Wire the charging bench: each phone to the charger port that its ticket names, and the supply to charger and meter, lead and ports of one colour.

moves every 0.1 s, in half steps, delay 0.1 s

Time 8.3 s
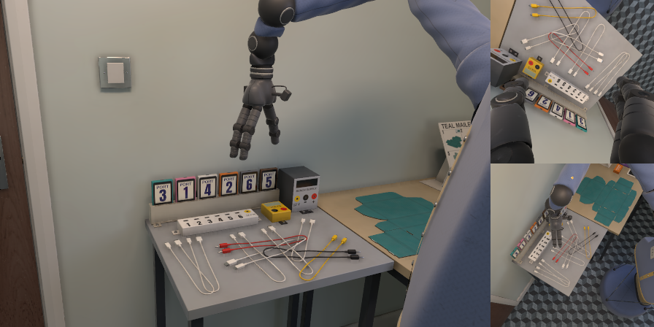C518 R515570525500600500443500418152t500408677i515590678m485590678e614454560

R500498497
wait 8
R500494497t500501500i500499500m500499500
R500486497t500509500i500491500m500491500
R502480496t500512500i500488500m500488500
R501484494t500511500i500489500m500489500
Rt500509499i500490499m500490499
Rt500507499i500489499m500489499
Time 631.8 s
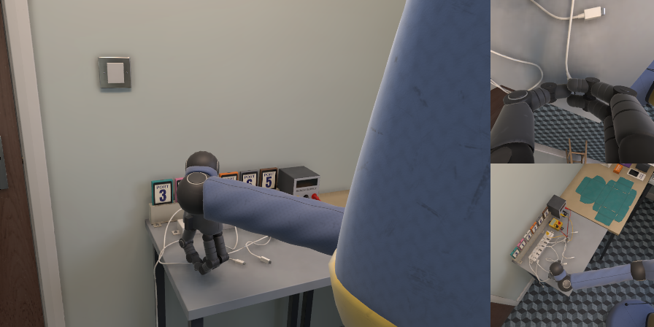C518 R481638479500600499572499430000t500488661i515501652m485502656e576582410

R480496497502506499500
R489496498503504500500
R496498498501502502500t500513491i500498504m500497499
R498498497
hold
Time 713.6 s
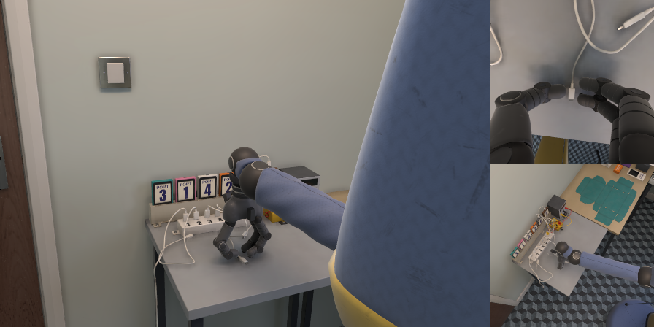C518 R507642502501600500586500551018t500479658i515519660m485520660e582588396

R500506497
hold
hold
hold
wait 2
R499500498
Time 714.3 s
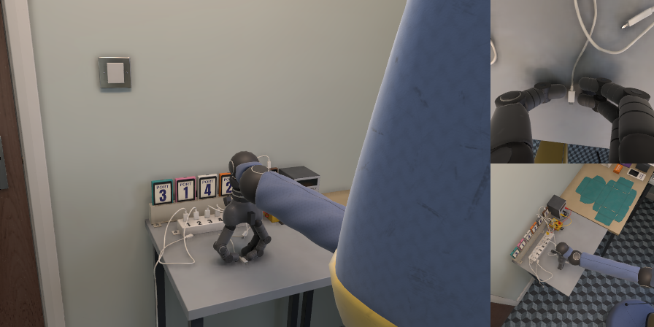C518 R507643502501600500586499551018t500479658i515519660m485520660e582588396

R499504498
R500508497
R500510497
R500510497t500504501i500496501m500496501
R500510497m500496501
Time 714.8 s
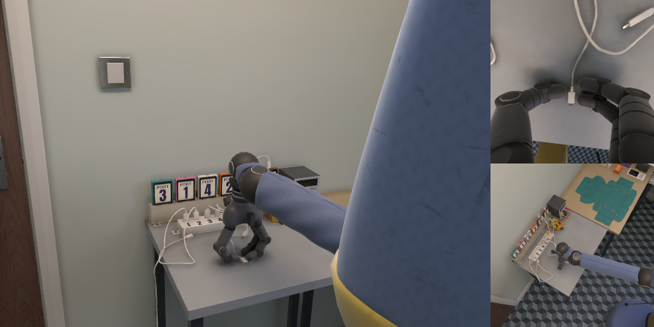C518 R507644502500600501586499551017t500480658i515519659m485519659e581588396

hold
Rt500503501i500496501m500496501
hold
Rt500499500i500499500m500499500
Rt500503498i500497499m500497499
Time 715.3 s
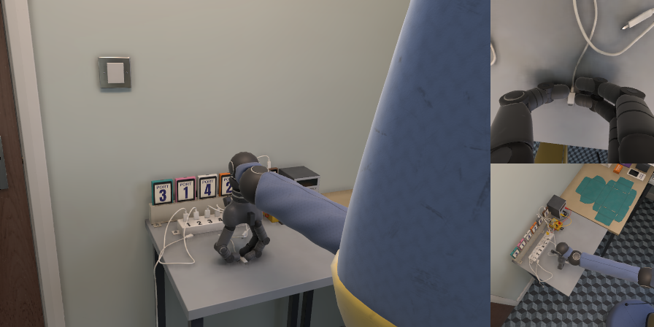C518 R507644502500600501586499551008t500484658i515514659m485515659e581588396

Rt500506496i500495497m500495497
R501508494t500507497i500494498m500494498
Rt500507497m500494498
Ri500496499
R501508494m500493498
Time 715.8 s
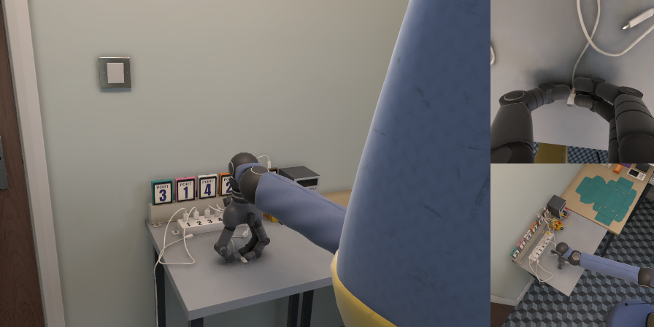C518 R507644502501600500586499551004t500486656i515510658m485514658e581588396

R501510494t500507497i500496498
hold
hold
hold
R501504494
R498498494
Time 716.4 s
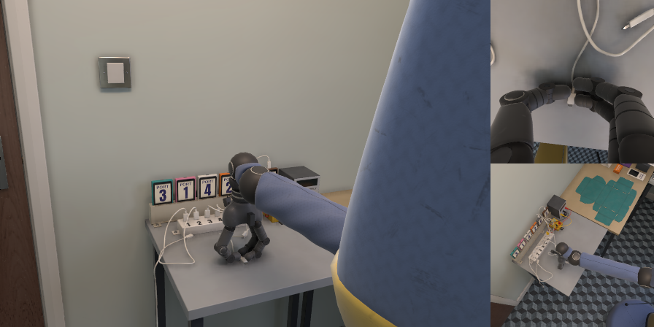C518 R507644502501600500586499552003t500486656i515510658m485514658e581588396

R492484496501500502500
R483466497
R474446499503498505500t500507497i500496499m500491497
R467434502505496507500
R460432506509496509500t500508496i500496499m500490496
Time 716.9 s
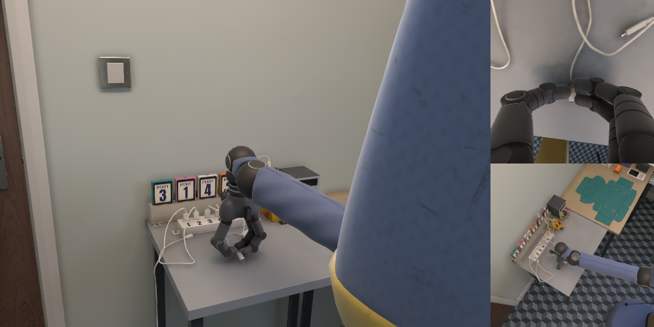C518 R502635502498600502585501553002t500487658i515508658m485514660e580587397

R455434512511494512500
R450442519516494516500i500496498
R445446522521494519500t500509495m500490495
R443452523524494520500i500496498
R444454528527494520500
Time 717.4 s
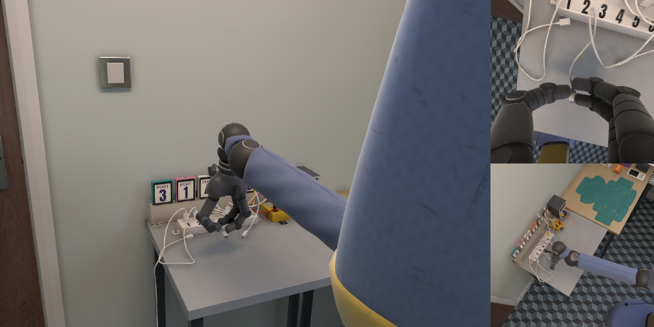C518 R490621507485598515582504557002t500487658i515508658m485514660e573587394

R445456529528496519500
R447456533529496521500
R448460534532496521500
R449464539538498522500e469502456
R451468542541498523500e475502454
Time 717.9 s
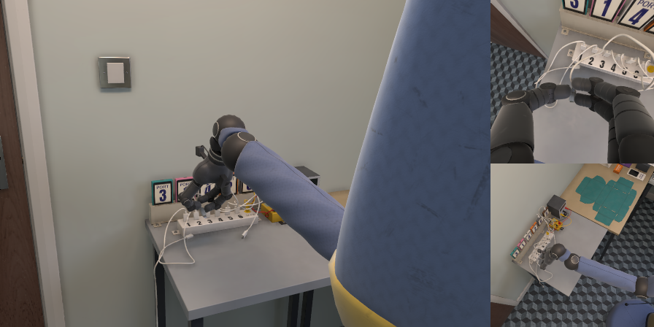C518 R474610519466585540579502562001t500487658i515508658m485514661e564587386

R454470542542500524500e474500453
R455470544542500524500e477500460
R454472545542502524500e485500472
R455474547542504524500
R455476547541506523500
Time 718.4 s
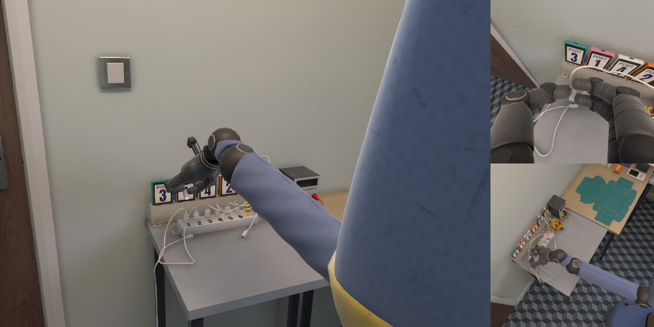C518 R461602532452558566579496561001t500487658i515508658m485514661e559586378

R458480547538510519500
R460484551536512516500
R462488549534514513500
R463492551530516511500
R463494548527516510500
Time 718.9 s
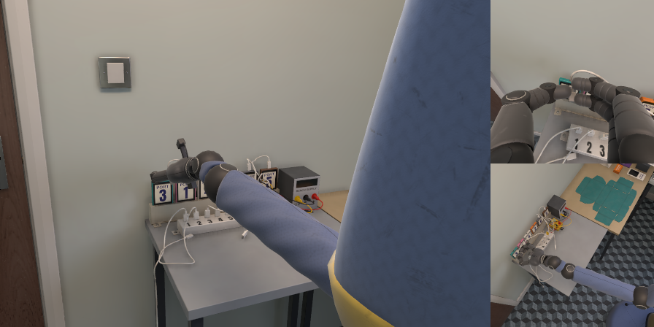C518 R450598546454529584586491551001t500487658i515508658m485514661e553584382

R468498545526516509500
R476502535522512507500
R484504526515506504500
R492504516510504503500
R494502509
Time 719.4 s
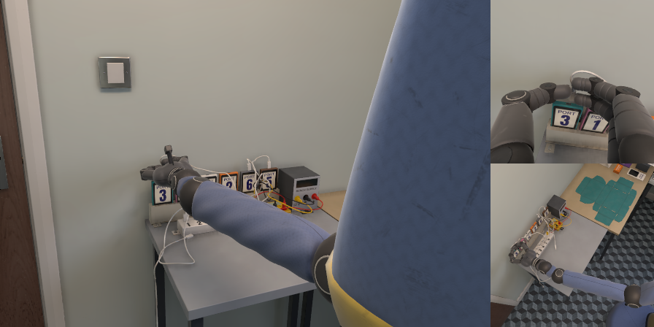C518 R445599556460512591590488541001t500487658i515508658m485514661e546579389

R497498502503500500500
hold
hold
hold
hold
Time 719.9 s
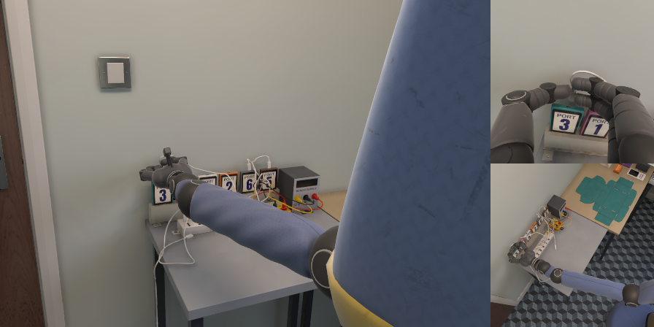C518 R444599556460511591590488541001t500487658i515508658m485514661e546579390

hold
R500498497494500502500
R500500497487498502500
R499500496482498503500e495496506
R499500496481498504500
